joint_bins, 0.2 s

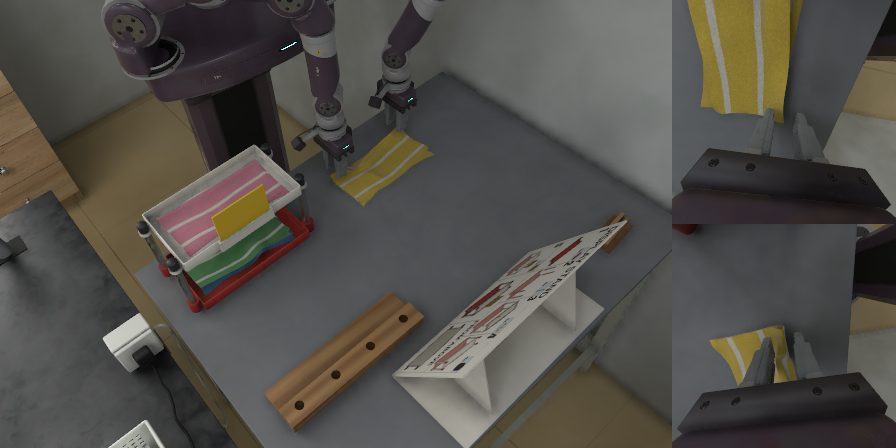R joints -58 63 29 85 1 2 -40, 244 106 36, 0 0 -100, -99 -12 0, 29. L joints 41 54 50 101 0 -25 57, 204 316 37, 0 0 -100, -99 -14 0, 29. Torso joints 856. Base. Camera 1125 -355 1122, -54 27 -80, 53 84 -8

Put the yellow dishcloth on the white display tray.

130 131 127 125 128 129 127 80 122 131 126 123 128 131 134 78 128 128 128 128
